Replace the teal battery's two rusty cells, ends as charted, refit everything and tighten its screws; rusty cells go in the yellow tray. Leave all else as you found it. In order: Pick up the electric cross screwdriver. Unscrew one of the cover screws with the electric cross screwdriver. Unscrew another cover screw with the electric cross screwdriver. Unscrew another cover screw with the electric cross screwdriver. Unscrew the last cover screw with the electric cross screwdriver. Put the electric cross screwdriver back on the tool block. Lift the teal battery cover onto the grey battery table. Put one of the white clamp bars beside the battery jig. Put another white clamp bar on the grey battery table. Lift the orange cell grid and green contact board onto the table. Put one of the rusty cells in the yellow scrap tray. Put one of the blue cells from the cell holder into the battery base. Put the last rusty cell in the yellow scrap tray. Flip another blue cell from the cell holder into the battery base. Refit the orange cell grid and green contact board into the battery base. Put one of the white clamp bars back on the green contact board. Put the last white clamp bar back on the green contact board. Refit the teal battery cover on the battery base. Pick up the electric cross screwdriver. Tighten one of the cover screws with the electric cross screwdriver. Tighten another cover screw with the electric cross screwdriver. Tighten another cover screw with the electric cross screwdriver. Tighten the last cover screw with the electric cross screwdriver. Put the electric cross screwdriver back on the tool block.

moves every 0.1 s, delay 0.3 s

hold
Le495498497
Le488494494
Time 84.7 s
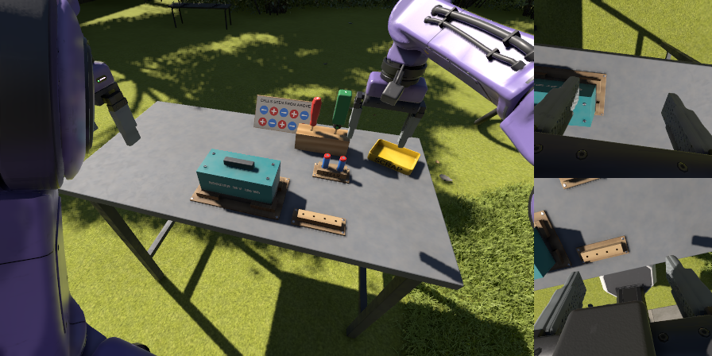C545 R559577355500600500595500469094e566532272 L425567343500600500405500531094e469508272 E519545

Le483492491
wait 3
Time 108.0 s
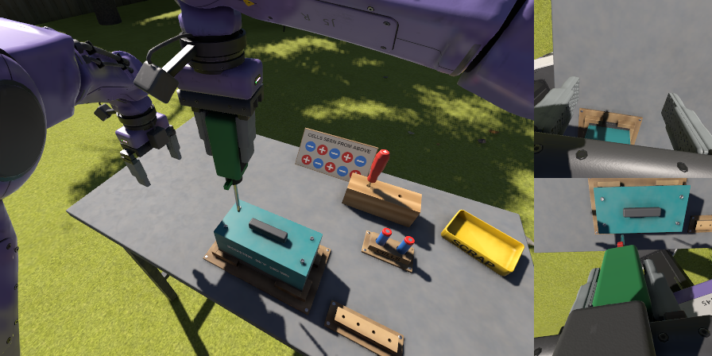C545 R484557320501600499595499470046e554514271 L436598353500600500545500589094e454515275 E503545

R502538500
R502526499
R501519499
R500512500
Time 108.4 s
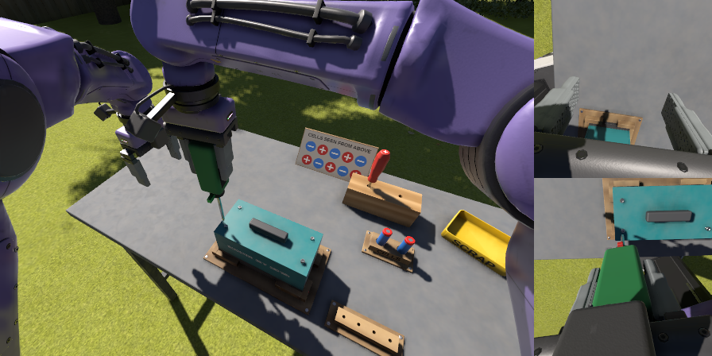C545 R477573323500600500595500470046e546520276 L436598353500600500545500589094e454515275 E503545

hold
R500508500
hold
hold
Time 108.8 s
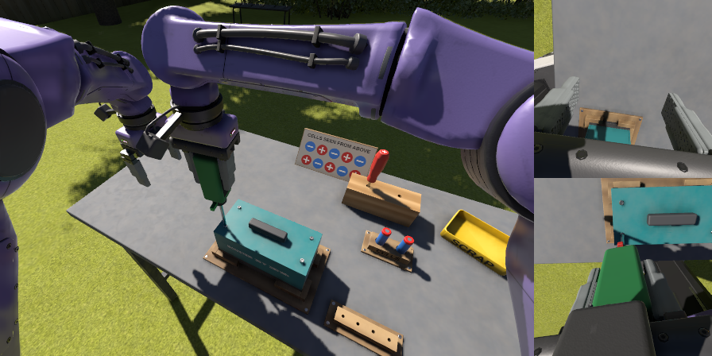C545 R477577324500600501595500470046e547521278 L436598353500600500545500589094e453515276 E503545

hold
hold
hold
R499509501
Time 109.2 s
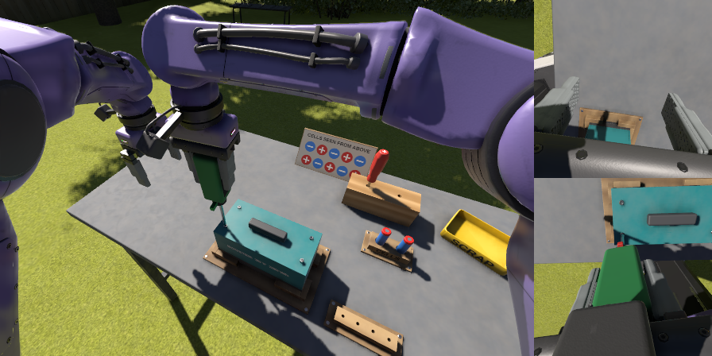C545 R477577324500600501595500470046e547521278 L436598353500600500545500589094e453515276 E503545

R499510501
hold
hold
hold
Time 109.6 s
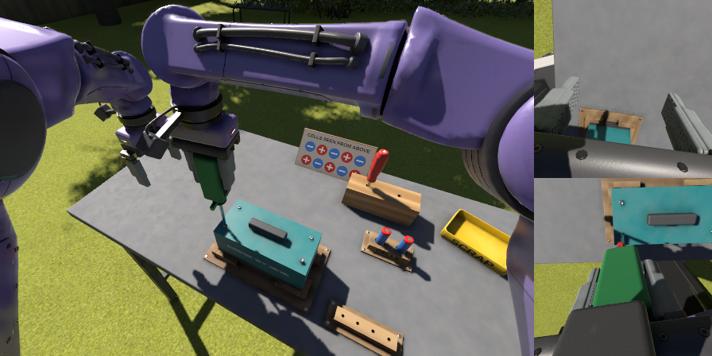C545 R477577324500600501595500470046e547521278 L436598353500600500545500589094e453515276 E503545

R500510501
hold
hold
hold
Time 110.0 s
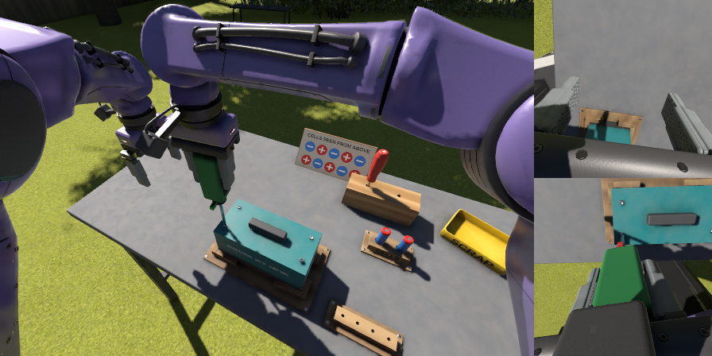C545 R477577324500600501595500470046e547521278 L436598353500600500545500589094e453515276 E503545

R499510501
hold
hold
hold
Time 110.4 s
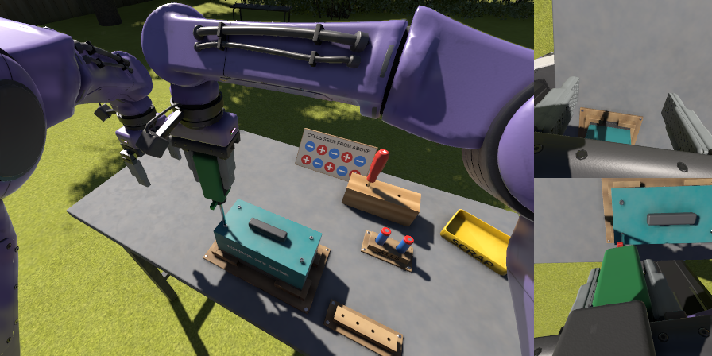C545 R477577324500600501595501470046e547521278 L436598353500600500545500589094e453515276 E503545

hold
hold
hold
R499510501
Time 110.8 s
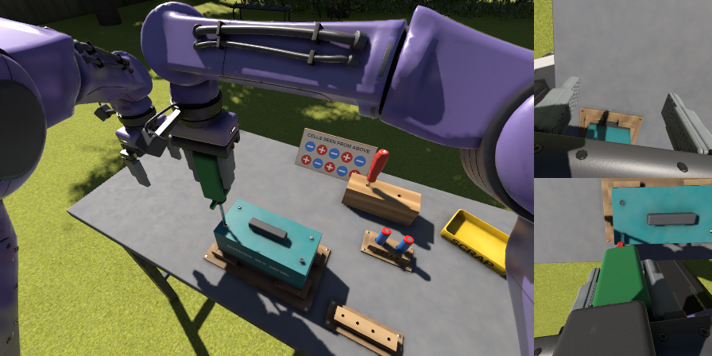C545 R477577324500600501595500470046e547521278 L436598353500600500545500589094e453515276 E503545

hold
hold
hold
hold
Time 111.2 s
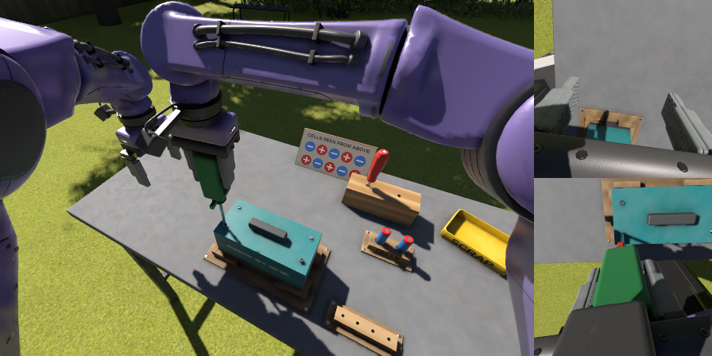C545 R477576324500600501595501470046e547521278 L436598353500600500545500589094e453515276 E503545

R500506500
R500500500
R500489500
R501477503
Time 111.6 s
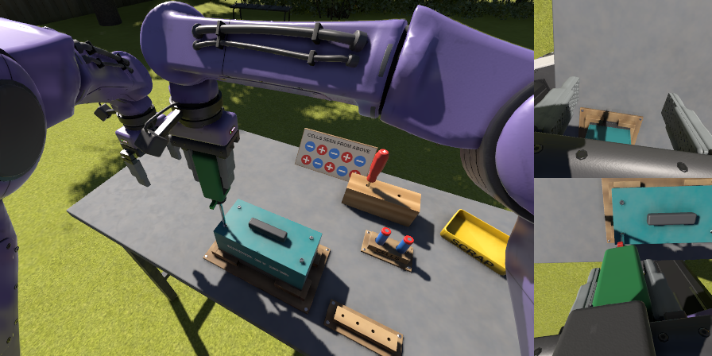C545 R477576324500600501595500470046e547521278 L436598353500600500545500589094e453515276 E503545

R507463513
R514460525
R519474535
R519495538e498516517
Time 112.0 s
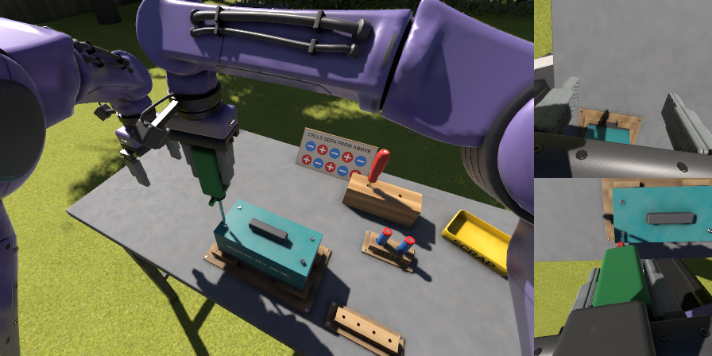C546 R477572324500600500595500470046e547520276 L436598353500600500545500589094e454515275 E503545

R514519527e505513516
R507534514
R502535503
R500528498
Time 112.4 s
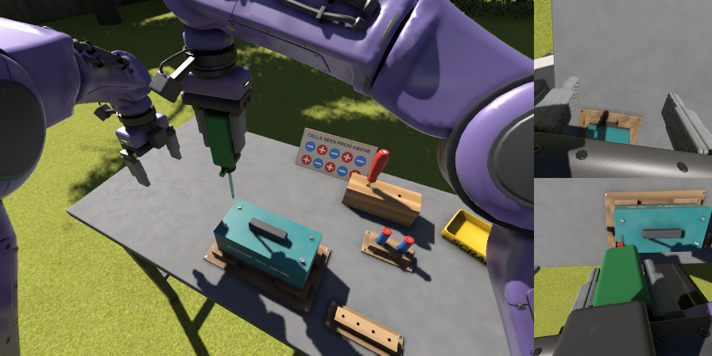C545 R482565335500600500595500470046e544523279 L436598353500600500545500589094e454515275 E503545

R500519499
R501515499
R501509500
hold
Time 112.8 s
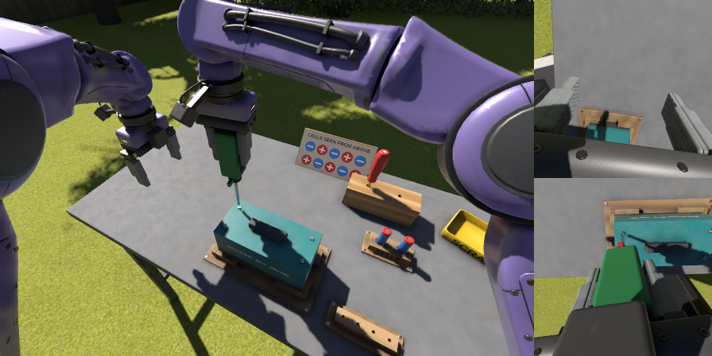C545 R483576337500600500595500470046e547526282 L436598353500600500545500589094e454515275 E503545

hold
hold
hold
R499508500
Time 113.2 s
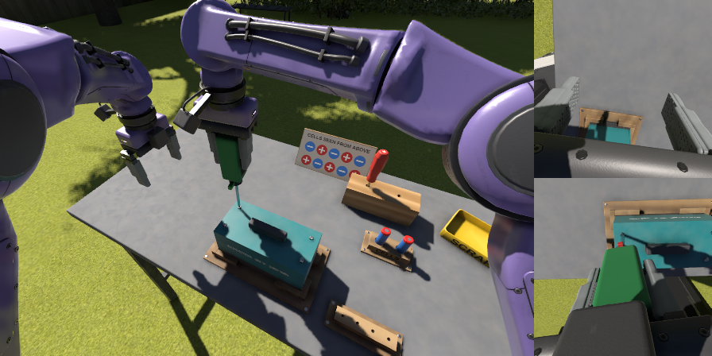C545 R484577337499600501595501470046e548526283 L436598353500600500545500589094e453515276 E503545

R499509500 L500500501
hold
R499510501
hold
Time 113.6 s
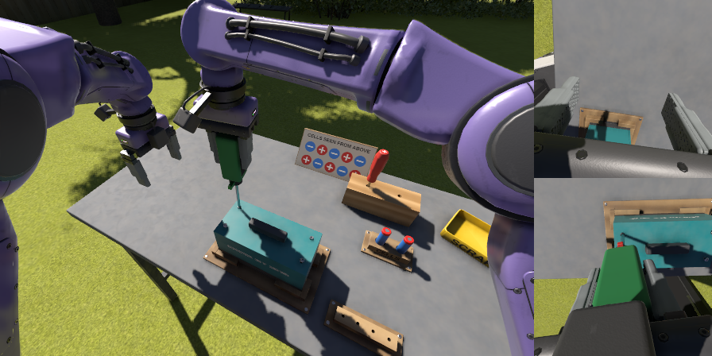C545 R484577337500600501595501470046e548526283 L436598353500600500545500589094e453515276 E503545

hold
hold
hold
hold
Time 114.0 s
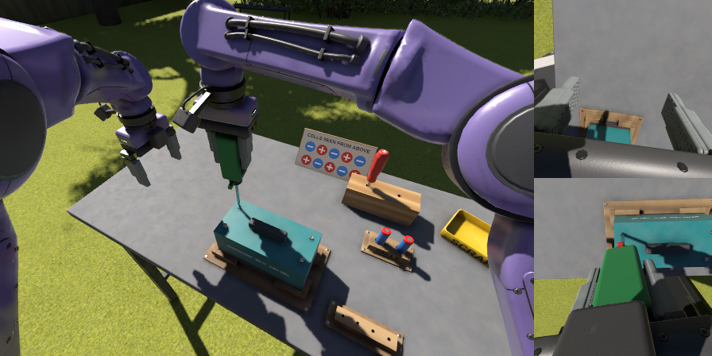C545 R484577337500600501595501470046e548526283 L436598353500600500545500589094e453515276 E503545

hold
R499511501
R499511501
hold
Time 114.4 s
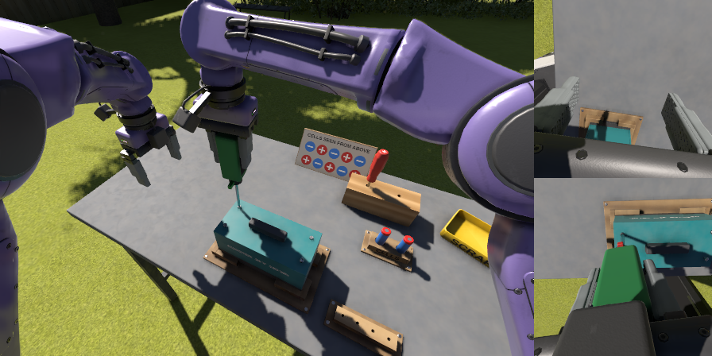C545 R484577337500600501595501470046e548526283 L436598353500600500545500589094e453515276 E503545

R499511501
hold
R499511501
R499511501
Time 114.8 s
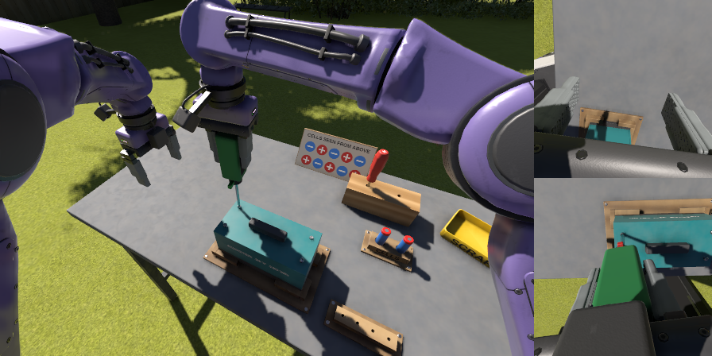C545 R484577337500600501595501470046e548525283 L436598353500600500545500589094e453515276 E503545

hold
hold
hold
R499511501
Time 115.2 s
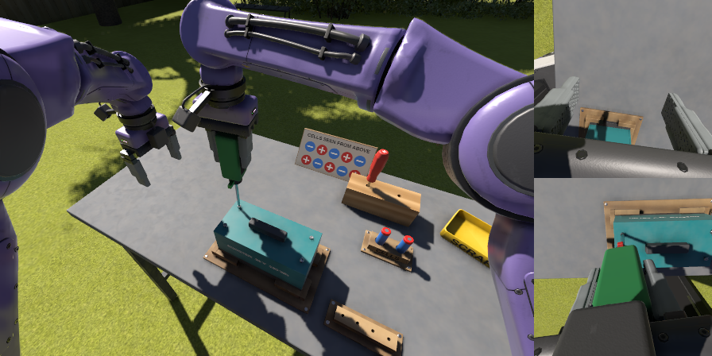C545 R484577337500600501595501470046e548525283 L436598353500600500545500589094e453515276 E503545

hold
hold
R500506501
R499500501
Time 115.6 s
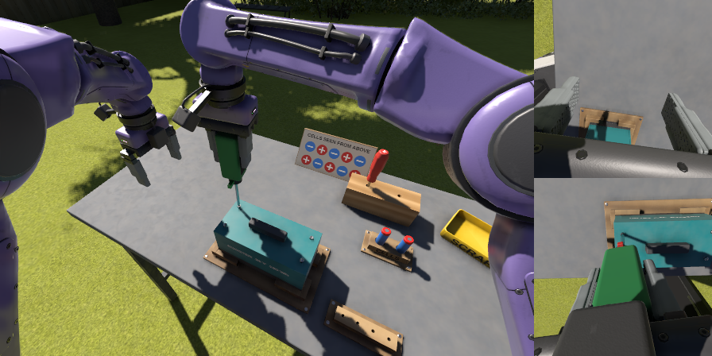C545 R484576337499600501595501470046e548525283 L436598353500600500545500589094e453515276 E503545

R500487501
R503472499
R517458491e512486490
R534453481e531477484
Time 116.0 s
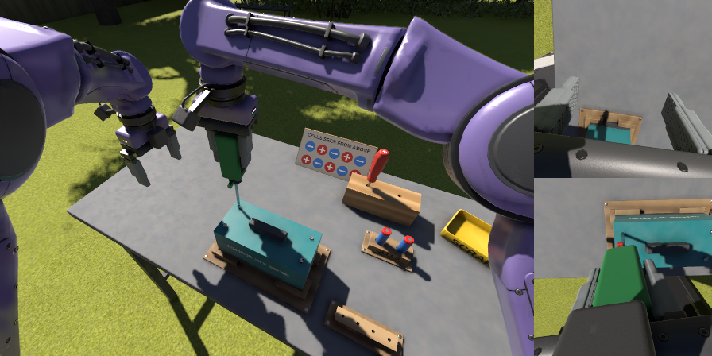C545 R484576337500600501595500470046e548525282 L436598353500600500545500589094e453515276 E503545

R552460472e553471478
R564471467e564472472
R569479465e570477468
R569485464e569484466
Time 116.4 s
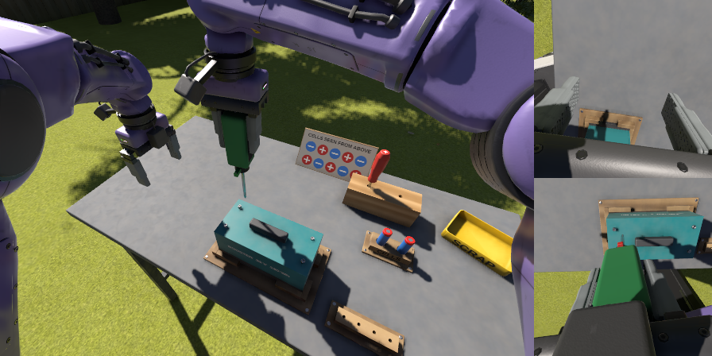C545 R490564334500600500595500470046e551522279 L436598353500600500545500589094e454515275 E503545

R564498466e565493468
R557514469e560502473
R539536479e546509487
R520550489e530513500
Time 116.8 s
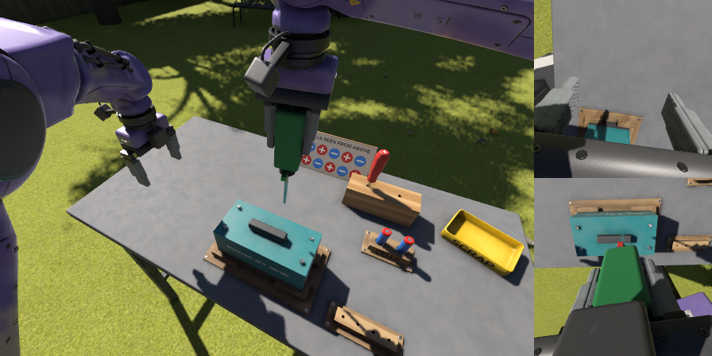C545 R512557323499600501595501470046e573514269 L436598353500600500545500589094e453515275 E503545

R506550497
R500539500
R499526500
R500518498
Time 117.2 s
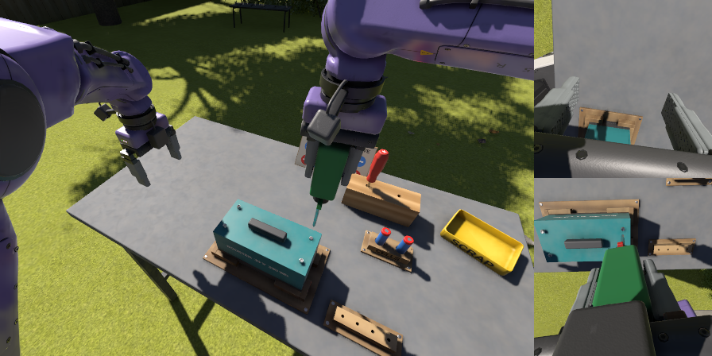C545 R525569316500600500595500470046e590515264 L436598353500600500545500589094e453515276 E503545

R500511498
R500507499
hold
hold
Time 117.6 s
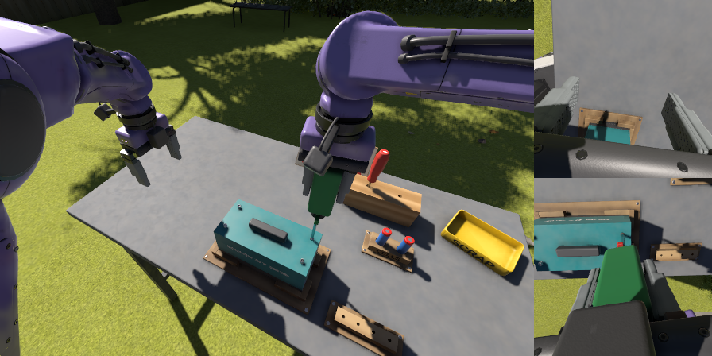C545 R525577316500600500595500470046e592518266 L436598353500600500545500589094e453515276 E503545

hold
hold
hold
R500508501
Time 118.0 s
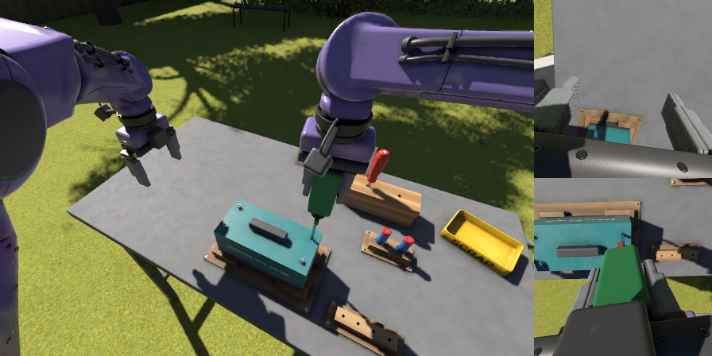C545 R525577316500600500595500470046e592517266 L436598353500600500545500589094e454515276 E503545

hold
hold
hold
hold
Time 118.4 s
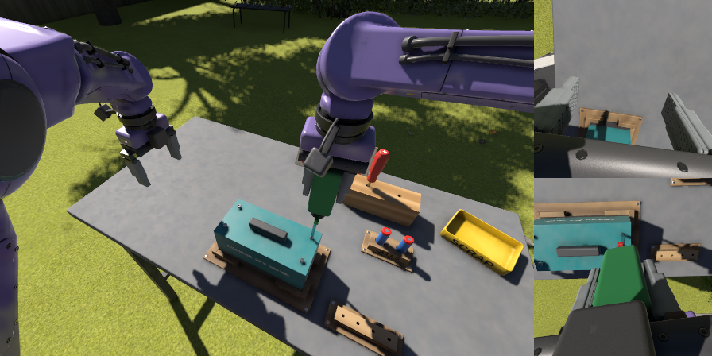C545 R525577316500600501595500470046e592517266 L436598353500600500545500589094e453515276 E503545

hold
hold
R500509501
hold
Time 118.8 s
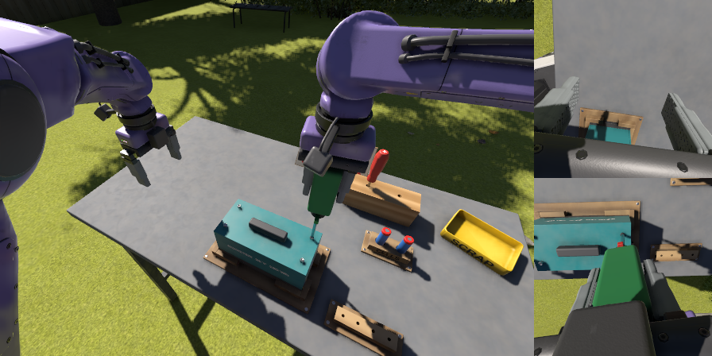C545 R525577316500600501595500470046e592517266 L436598353500600500545500589094e453515276 E503545

R500509501
hold
R500509501
hold
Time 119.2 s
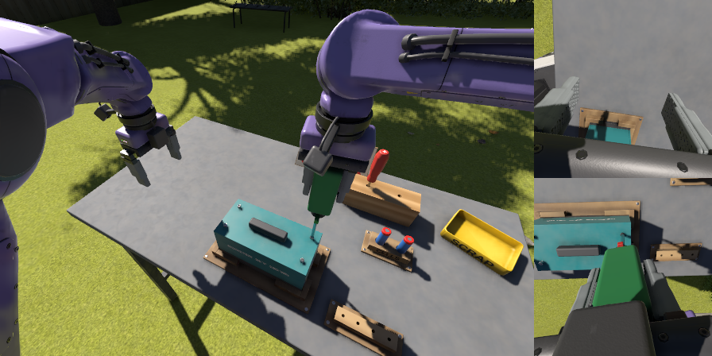C545 R525577317500600501595500470046e592517266 L436598353500600500545500589094e454515276 E503545

R500509501
hold
hold
R500509501
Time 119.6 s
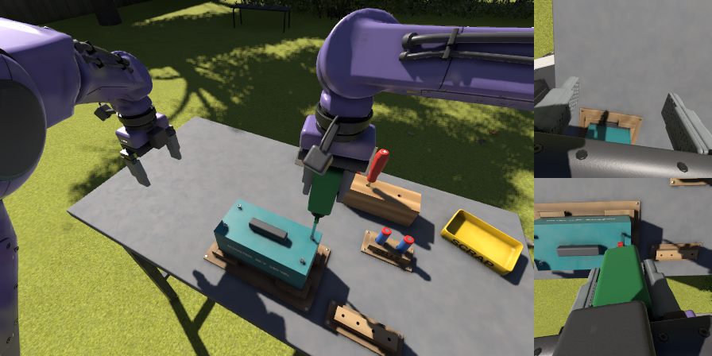C545 R525577316500600501595500470046e592517266 L436598353500600500545500589094e454515276 E503545

hold
hold
hold
hold
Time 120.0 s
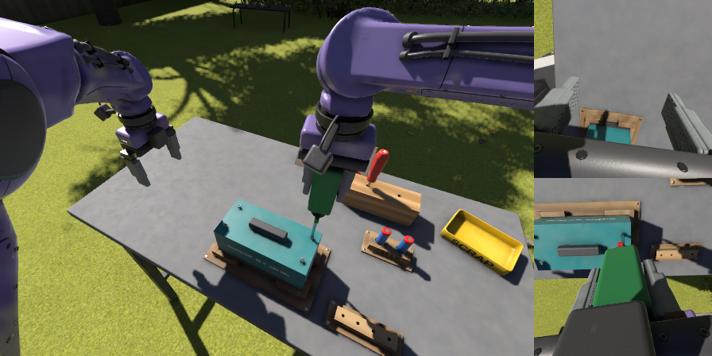C545 R525576317500600501595500470046e592517266 L436598353500600500545500589094e453515276 E503545

hold
hold
hold
hold
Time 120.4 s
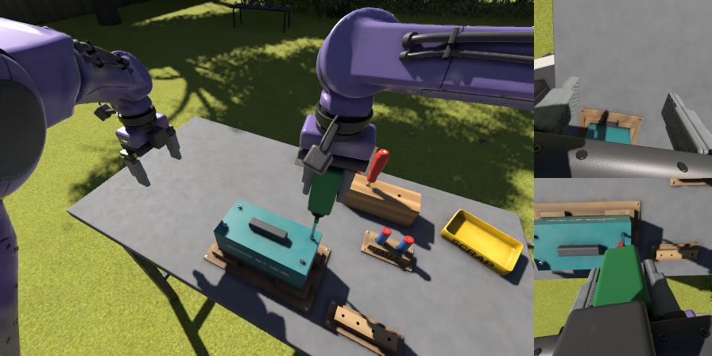C545 R525576317500600501595500470046e592517266 L436598353500600500545500589094e453515276 E503545

hold
hold
hold
hold
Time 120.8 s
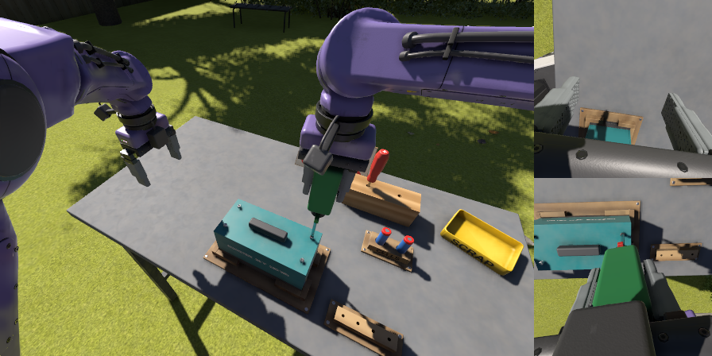C545 R525576316500600501595500470046e592517266 L436598353500600500545500589094e453515276 E503545

hold
hold
hold
hold
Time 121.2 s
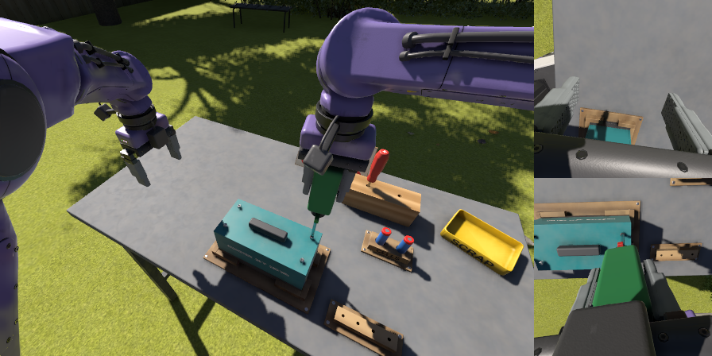C545 R525576316500600501595500470046e592517266 L436598353500600500545500589094e453515276 E503545

hold
hold
hold
hold
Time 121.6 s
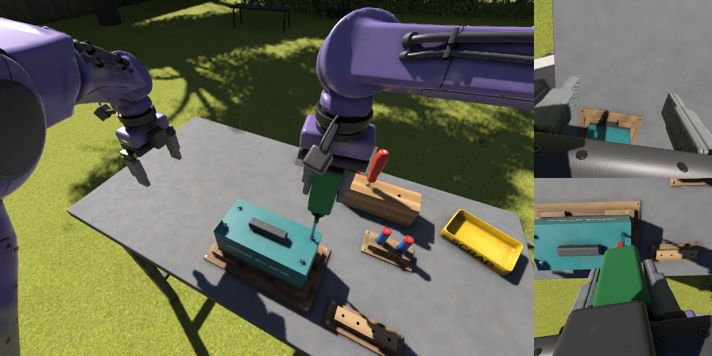C545 R525576316500600501595500470046e592517266 L436598353500600500545500589094e453515276 E503545

hold
hold
hold
hold
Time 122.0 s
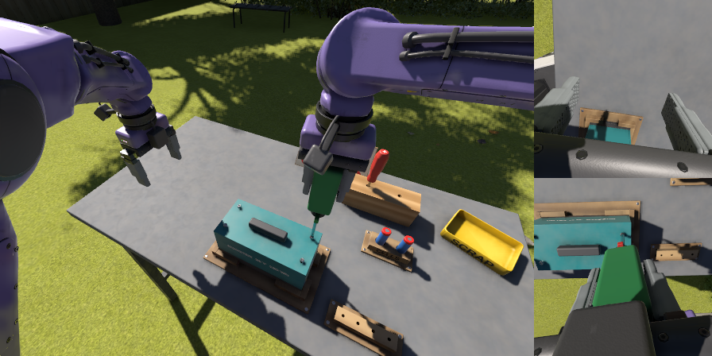C545 R525576316500600501595500470046e592517266 L436598353500600500545500589094e453515276 E503545

hold
hold
R500505501 L511502496
R500499500 L524502489e505493487
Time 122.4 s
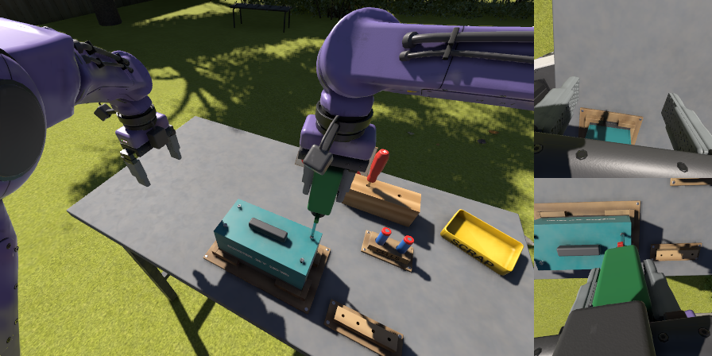C545 R525576316500600501595500470046e592517266 L436598353500600500545500589094e453515276 E503545

R501486501 L542503480e503487478
R504472502 L554502473e498484474
R516459508500502501500 L561502468e496484474
R532458516500503500500 L564501465e495487476
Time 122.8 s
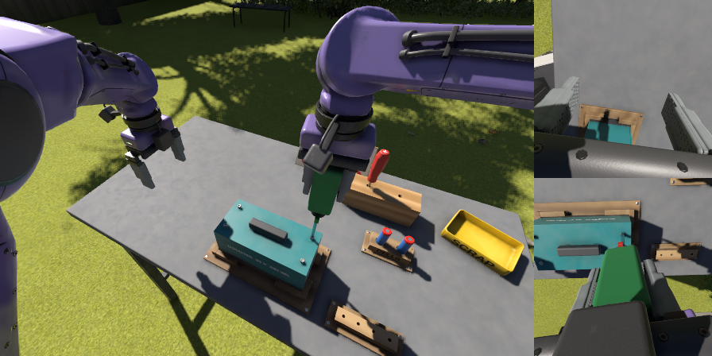C545 R525576316501600500595499470046e592517265 L441599350500600500545500589094e455514274 E503545

R550469527500504500500 L565502465e493490480
R562484536500504500500 L566503467e492492486
R569494540500504500500e523516505 L566504467e492495492
R570498540500504500500e521517508 L565503467e494497497
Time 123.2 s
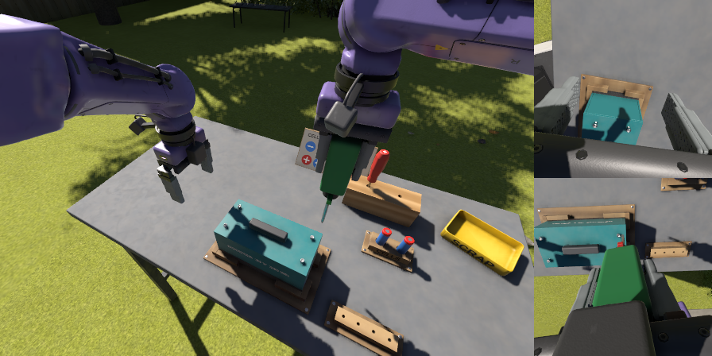C545 R531564320500600500595500468046e592516263 L461599340499600501545500589094e454509266 E503545

R570499539500504500500e517517509 L563503467e495500502
R569499538500504499500e512516511 L560502468e496502506
R569499539500504499500e507516514 L550502473e497503509
R569499539500504499500e503516517 L538502480e498504509
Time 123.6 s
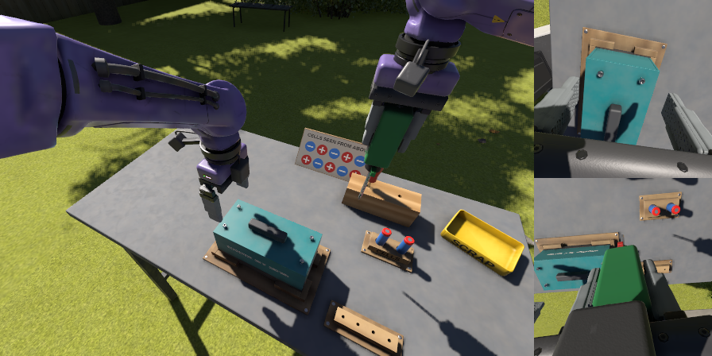C545 R553561333499600499593501464046e599520264 L483600329499600501545500589094e452507261 E503545

R568504539500504500500e501517521 L522501489e499503507
R563513536500504499500e501519522 L510501495e499502504
R546533526500504499500 Le499500502
R527551515
